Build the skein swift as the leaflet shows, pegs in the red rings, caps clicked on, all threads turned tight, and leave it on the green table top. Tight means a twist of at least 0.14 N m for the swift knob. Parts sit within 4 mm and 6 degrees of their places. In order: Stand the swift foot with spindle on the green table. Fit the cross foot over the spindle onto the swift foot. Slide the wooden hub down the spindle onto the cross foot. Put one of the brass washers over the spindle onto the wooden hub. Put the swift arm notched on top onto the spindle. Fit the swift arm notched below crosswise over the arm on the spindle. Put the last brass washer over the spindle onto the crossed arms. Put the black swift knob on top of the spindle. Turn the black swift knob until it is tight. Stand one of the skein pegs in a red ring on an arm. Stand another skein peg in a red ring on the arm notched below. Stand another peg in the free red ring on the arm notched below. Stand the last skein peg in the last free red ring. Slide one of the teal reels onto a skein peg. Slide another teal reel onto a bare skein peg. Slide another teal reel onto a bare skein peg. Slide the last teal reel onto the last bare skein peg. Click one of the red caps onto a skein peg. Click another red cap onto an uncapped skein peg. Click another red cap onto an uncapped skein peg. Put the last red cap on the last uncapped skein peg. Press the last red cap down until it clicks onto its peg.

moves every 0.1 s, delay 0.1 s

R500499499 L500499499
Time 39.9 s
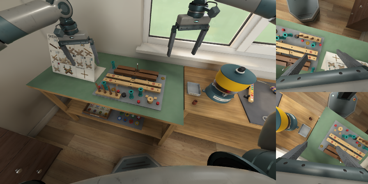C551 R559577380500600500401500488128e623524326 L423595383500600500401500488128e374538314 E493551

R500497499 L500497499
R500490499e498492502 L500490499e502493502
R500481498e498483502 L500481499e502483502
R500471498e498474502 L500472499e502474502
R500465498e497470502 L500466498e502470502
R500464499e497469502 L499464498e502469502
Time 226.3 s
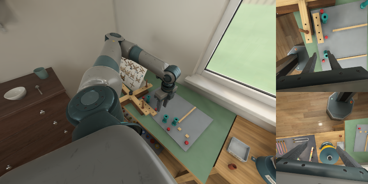C545 R657579231500600500453500588128e630525151 L540641351499600500581501558047e468554395 E562545

L523535487e537514499
L511523494e521509498
hold
hold
hold
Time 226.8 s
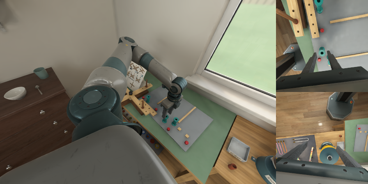C545 R656579230500600500453500588128e630525151 L548652347500600500581500558047e484559395 E562545

hold
L499506499
L498514499
L498528499
L499537499
L499540499
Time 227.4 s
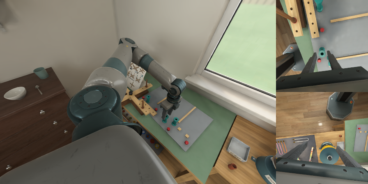C545 R657579231500600500453500588128e630525151 L548656347500600500581500558047e484561395 E562545

L499535499
L499527500
L499518499
L499510499
hold
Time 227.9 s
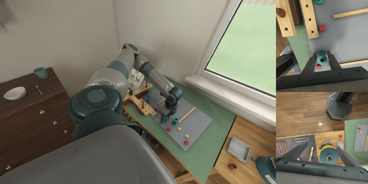C545 R657579231500600500453500588128e630525151 L548670346500600500581500558047e486568394 E562545

hold
L499500500500500500475
hold
hold
hold
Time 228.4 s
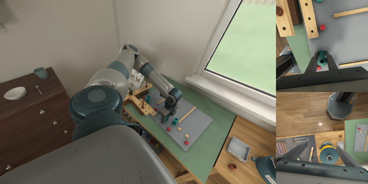C545 R657579231500600500453500588128e630525151 L548671346500600500581500558033e487568394 E562545

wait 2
L499491501
L497482504
L490471515e479480504
L481466527
L472464540
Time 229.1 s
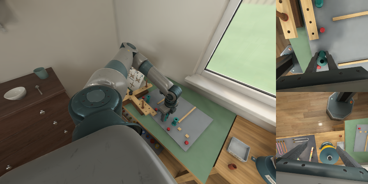C545 R656579231500600500453500588128e630526151 L546665349500600500581500558033e484566394 E562545

L466466548
L463468553
L461471554
L459472554
L457474553
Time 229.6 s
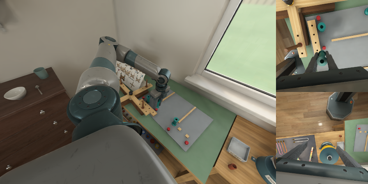C545 R657579231500600500453500588128e630526151 L533652369500600499581500558033e459558394 E562545

L456474553
L455475552
L454476551
L452477550
L451478549
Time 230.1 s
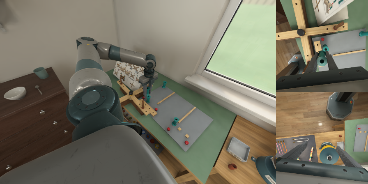C545 R657579231500600500453500588128e630526151 L516643391500600499581500558033e434556387 E562545

L449478547e462504479
L448479546e465506479
L446479545e467506480
L445480544e473506482
L443482542e476506483
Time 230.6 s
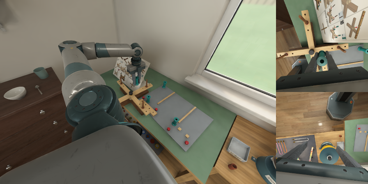C545 R657578231500600500453500588128e630526151 L495634410501600499581500558033e418557379 E562545

L442484540
L441486538
L440490535
L442495532
L453503525
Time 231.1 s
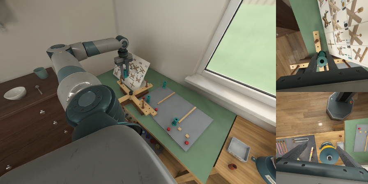C545 R657579231500600500453500588128e630526151 L472629426501600499581500558033e408559371 E562545

L467509516
L482509508e498504498
hold
hold
hold
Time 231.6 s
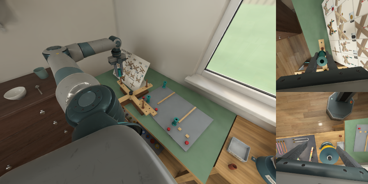C545 R657579231500600500453500588128e631526151 L461632432500600500581500558033e405560368 E562545

hold
hold
hold
hold
L501498498
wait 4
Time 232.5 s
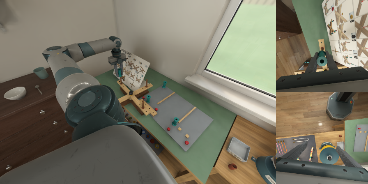C545 R657579231500600500453500588128e630526151 L461632432500600500581500558033e405560368 E562545

L500503499
L500508499
L501514499
L500519499
L500527499
L499533499
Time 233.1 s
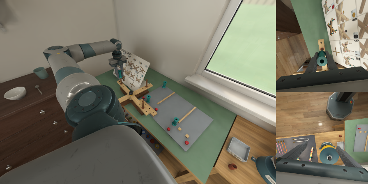C545 R657579231500600500453500588128e630526151 L462637432500600500581500558033e405560369 E562545

L499537499
L499536499
L499529499e506502505
L500521499e504503503
hold
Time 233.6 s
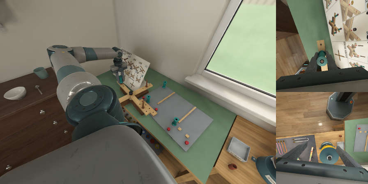C545 R657578231500600500453500588128e630525151 L462651432500600500581500558033e407559371 E562545

L500504498500500500512
hold
L500499498500500500500
L499499499
hold
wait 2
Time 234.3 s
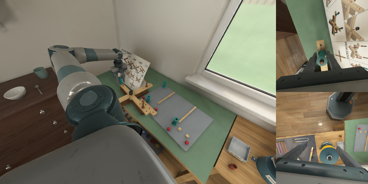C545 R657578231500600500453500588128e630525151 L462653432500600500581500558045e408560371 E562545

L500489499
L500478499
L500460499
L501446498e494500495
L503441494
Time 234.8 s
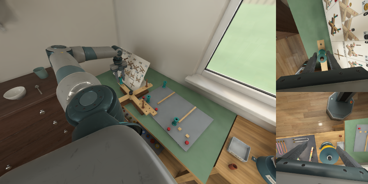C545 R657578231500600500453500588128e630525151 L462645432500600500581500558045e407559370 E562545

L508444489500500500503
L520454477
L534463467
L547474460e511499509
L555483459
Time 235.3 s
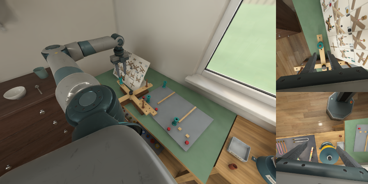C545 R657578231500600500453500588128e631525151 L469626425500600500581500558048e405559368 E562545

L561491463
L565497468
L568502476
L570505484
L571508493
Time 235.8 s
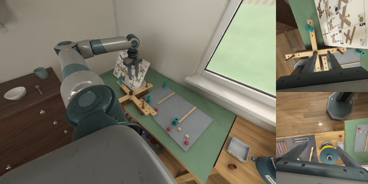C545 R657579231500600500453500588128e630526151 L494624413500600500581500558048e415557376 E562545

L572510500
L571512507
L569514513
Re501501502 L567515519e569494523
L565516524
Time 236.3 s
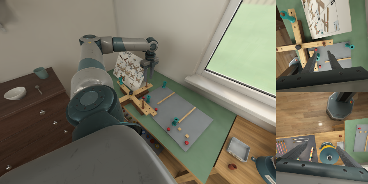C545 R657579231500600500453500588128e630526151 L523629414499600499581501558048e439554389 E562545

L564517529
L562519532
L559523534
L556526535e574509503
L552531535e573513498
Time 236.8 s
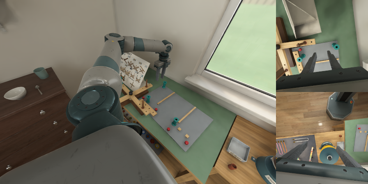C545 R657579231500600500453500588128e630526151 L548638426499600499581501558048e468554395 E562545

L546534533e572517495
L533534525
L520529516
L508518508
L502508503
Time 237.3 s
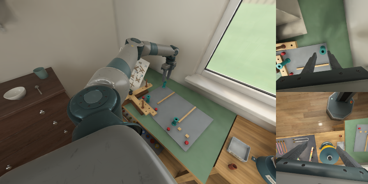C545 R656578230500600500453500588128e629525150 L563650437499600499581501558048e492560394 E562545

hold
L500499500
hold
hold
L498505499
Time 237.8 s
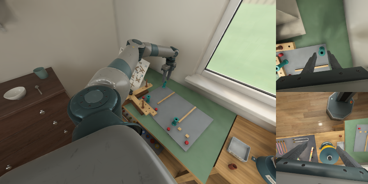C545 R656578230500600500453500588128e630525151 L564652438500600500581500558048e494561393 E562545

L497513499
L497527499
L498538499
L499540499
L499536499
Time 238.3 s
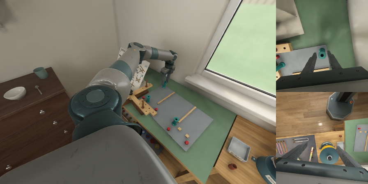C545 R656578230500600500453500588128e630525151 L563661438500600500581500558048e496565393 E562545

L499526499
L499518498
L499509499
hold
hold
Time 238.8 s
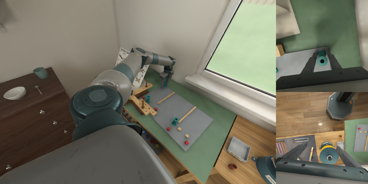C545 R656578230500600500453500588128e630525151 L563671438500600500581500558048e499571391 E562545

L500499499501500500474
hold
hold
hold
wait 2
L499488499e501493500
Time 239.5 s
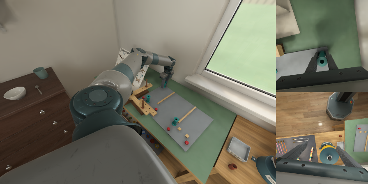C545 R656578230500600500453500588128e630525151 L563671438500600500581500558033e499572391 E562545

L499477498e497486502
L496457497e487476505
L490443494499500500500e478470507
L482434489e465466508
L473433484e455467507
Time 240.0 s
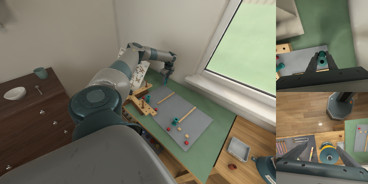C545 R656579230500600500453500588128e630526150 L562658437500600501581499558033e494565393 E562545

L463438478e446470506
L455444474
L447453470
L443460467
L439466465
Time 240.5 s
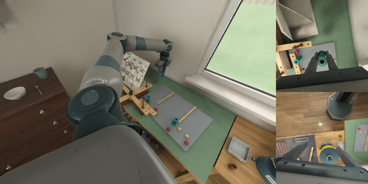C545 R656578230500600500453500588128e630526151 L546635428501600501581499558033e471553395 E562545

L437471463
L435476462
L435481462
L434484461
L434488461
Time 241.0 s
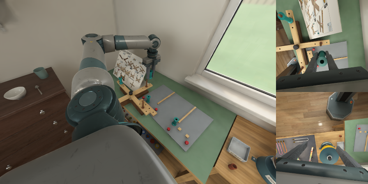C545 R657578231500600500453500588128e630526151 L521625414501600501581499558033e442553390 E562545

L433490461
L433493461e438513464
L432495461e439517460
L432498460
L433501460
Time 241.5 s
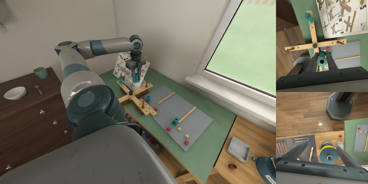C545 R657579231500600500453500588128e630526151 L495621399501600501581499558033e415558377 E562545

L433503460e443515446
L433505461e445515441
L434507461e449514437
L435512462e453513433
L439515464e457509432
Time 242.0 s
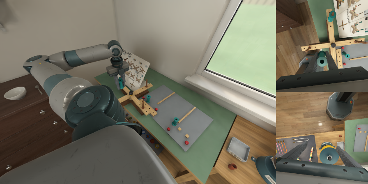C545 R657579231500600500453500588128e631526151 L468624384501600500581499558033e392565354 E562545

L451518471e468508443
L465518479
L481513488
hold
hold
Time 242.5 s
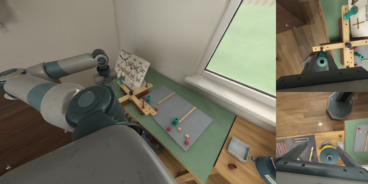C545 R657579231500600500453500588128e631526152 L452630375500600500581500558033e379568333 E562545

hold
L499499499
hold
hold
hold
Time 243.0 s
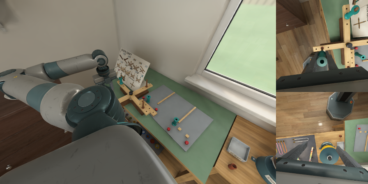C545 R657579231500600500453500588128e631526151 L452631375500600500581500558033e379568332 E562545

L499499500
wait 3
L499505500
L499510500
L499515500e500506499
L499519500
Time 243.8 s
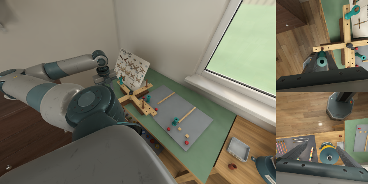C545 R657579231500600500453500588128e631526151 L451632375500600500581500558033e379568332 E562545

L499526500
L499534499e501510499
L499539499e502512500
L500540499e502513500
L500533499e502510501
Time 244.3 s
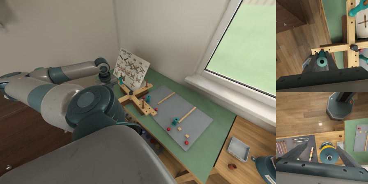C545 R657579231500600500453500588128e631526151 L451644375500600499581500558033e379571331 E562545

L500524499e502506502
L499513499e501505500
L499505499501500500512e501503500
L499501499
hold
